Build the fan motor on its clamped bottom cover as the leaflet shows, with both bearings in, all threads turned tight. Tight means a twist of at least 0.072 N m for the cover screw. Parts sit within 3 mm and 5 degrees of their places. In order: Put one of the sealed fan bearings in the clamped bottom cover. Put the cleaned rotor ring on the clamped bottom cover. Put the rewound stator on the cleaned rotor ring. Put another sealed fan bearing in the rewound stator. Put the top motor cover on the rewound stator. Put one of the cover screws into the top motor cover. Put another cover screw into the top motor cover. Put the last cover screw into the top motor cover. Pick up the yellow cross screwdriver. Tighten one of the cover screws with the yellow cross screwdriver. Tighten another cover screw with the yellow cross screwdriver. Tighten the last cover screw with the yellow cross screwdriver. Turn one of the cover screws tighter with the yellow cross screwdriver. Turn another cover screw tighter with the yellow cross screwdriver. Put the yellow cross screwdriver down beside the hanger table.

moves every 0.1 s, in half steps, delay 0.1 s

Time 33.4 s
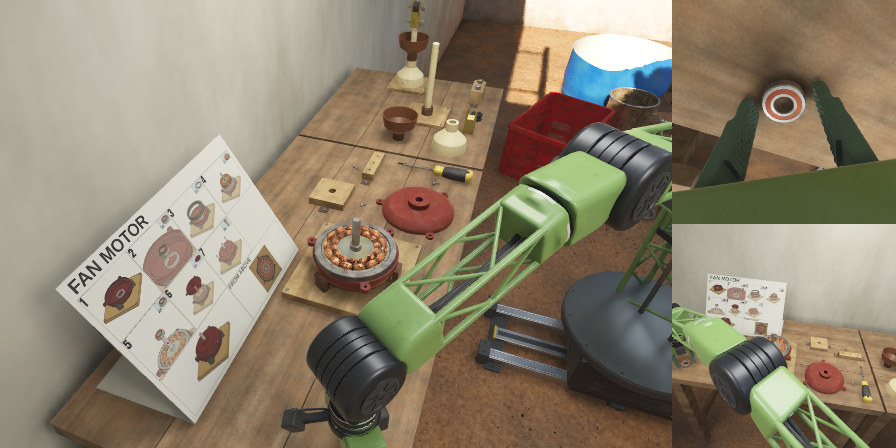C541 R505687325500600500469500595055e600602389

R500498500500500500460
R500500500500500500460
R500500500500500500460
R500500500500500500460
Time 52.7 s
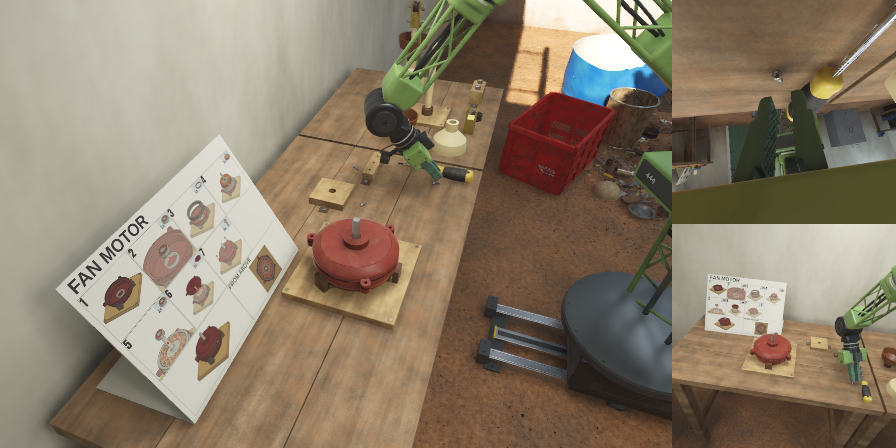C541 R569681500564577503496500600016e600541494

R500524498500508500500
R500528500500506500500
R500522500
R500512500
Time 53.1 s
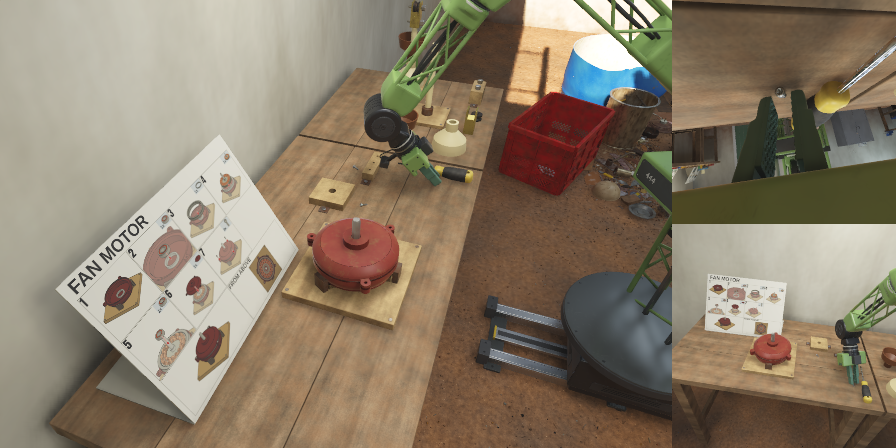C541 R569686500564576500500500600016e597544495

hold
R500500500500500500492
R500500500500500500484
R500502500
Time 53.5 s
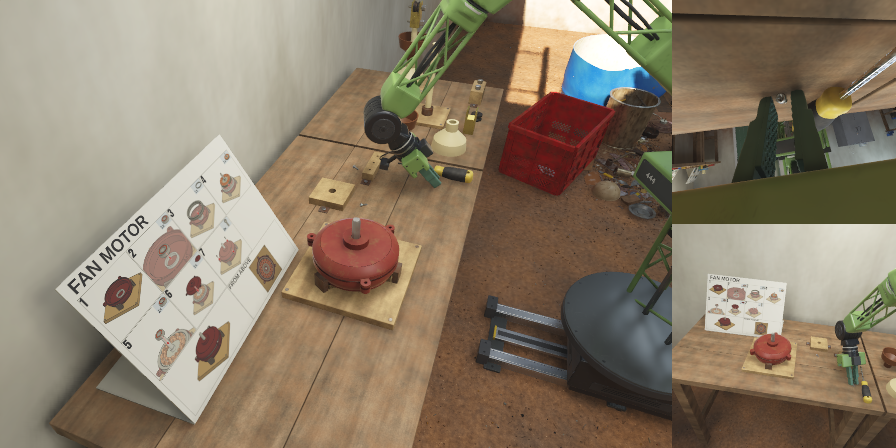C541 R569686500564576500500500600009e597545495

hold
hold
hold
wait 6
R500474500
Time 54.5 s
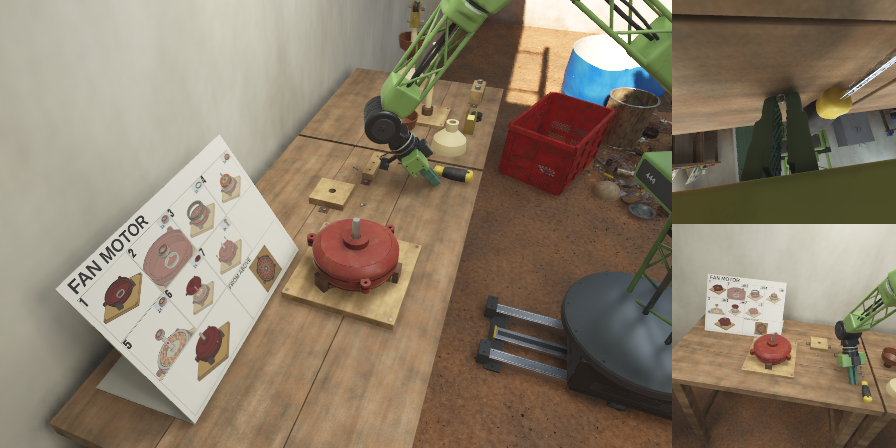C541 R569686500564576500500500600008e597545495

R495448495498498502500
R477436480488486509500
R454444461475472518500
R437454446468462523500
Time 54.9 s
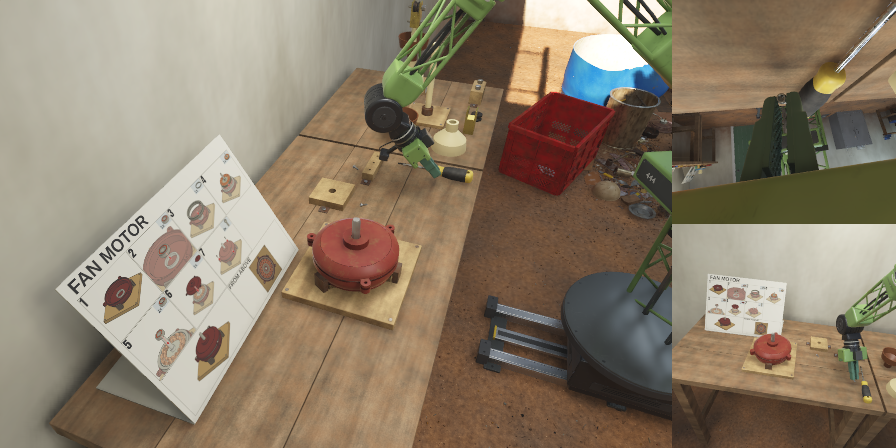C541 R566676497561579500493506600008e603537493

R426462436465456526500
R419472430463454527500
R419476430461456527500
R416480428461456527500
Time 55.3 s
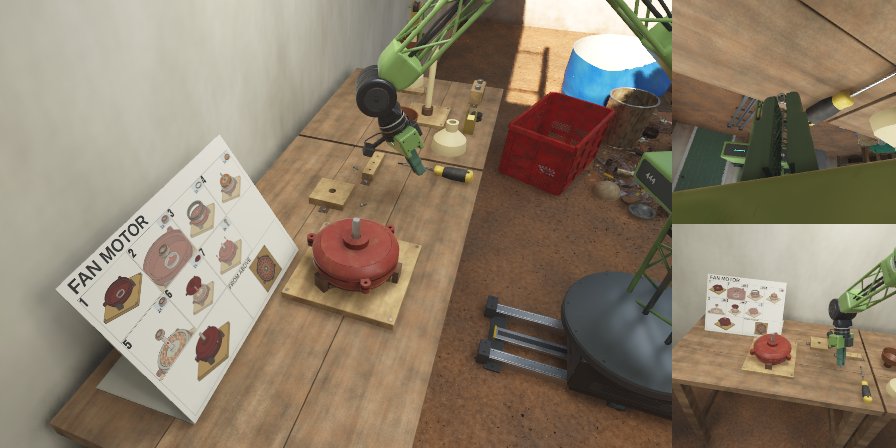C541 R550668483546589495459527587008e606533486

R414482427461456529500
R416484425461456529500
R416484426461456527500
R414486425461456527500
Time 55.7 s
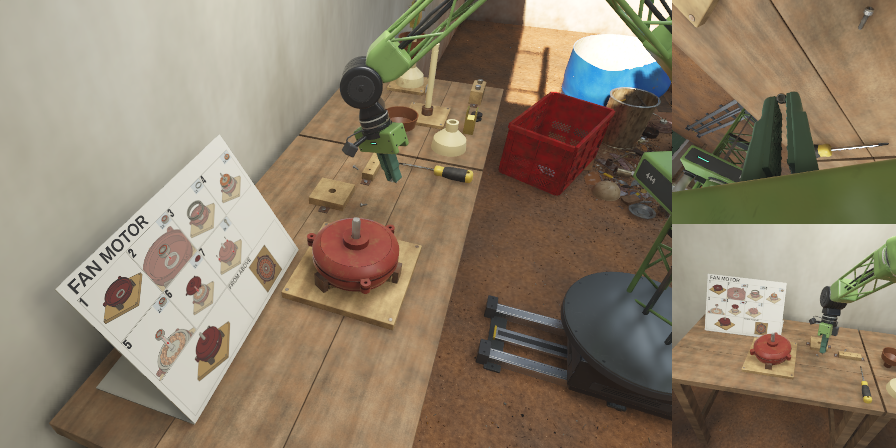C541 R532664467531593481428536559008e604536482

R414488425461458527500
R416490425461458529500
R416492425461456529500
R416492425461456527500
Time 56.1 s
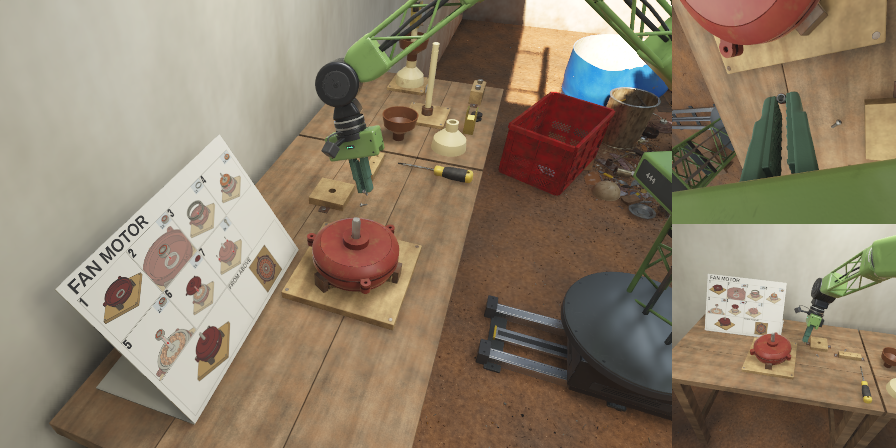C541 R514661451522591464407531522008e597544479

R416496425461456527500
R418500428461456527500
R423504431461458527500
R438514444468468521500
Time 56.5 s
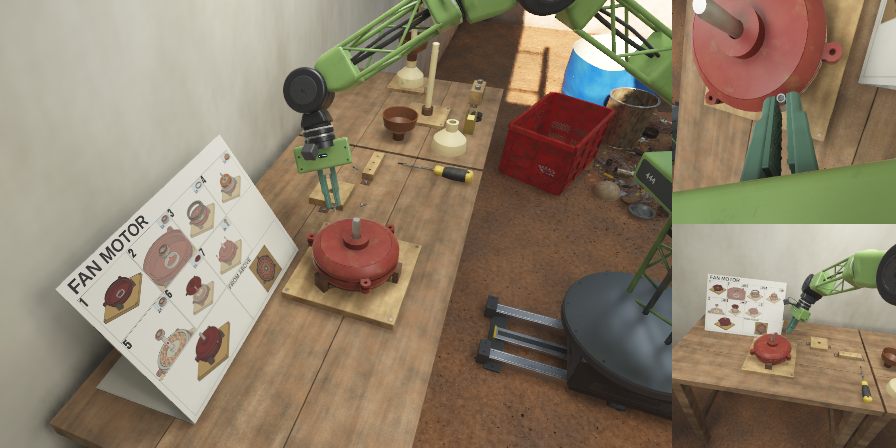C541 R498660437519584449402515487008e590556476

R456522461478478513500
R477526480487488507500
R492530493
R500518500
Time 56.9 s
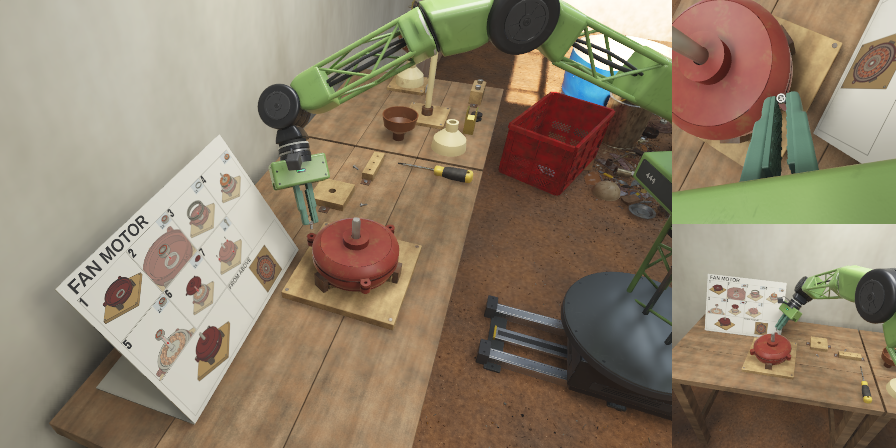C541 R488665428521576439405500468008e581572475

hold
hold
hold
R500506502
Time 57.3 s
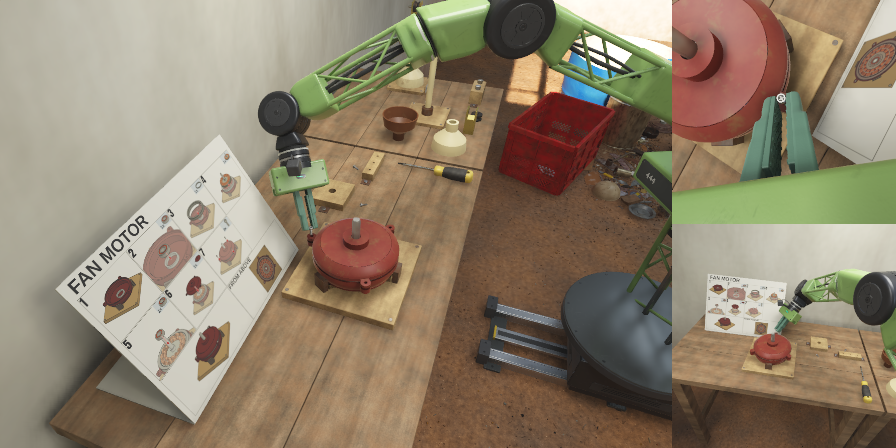C541 R488666428521576439405500468008e581572475

R500510502
R500512500
R502510500
hold
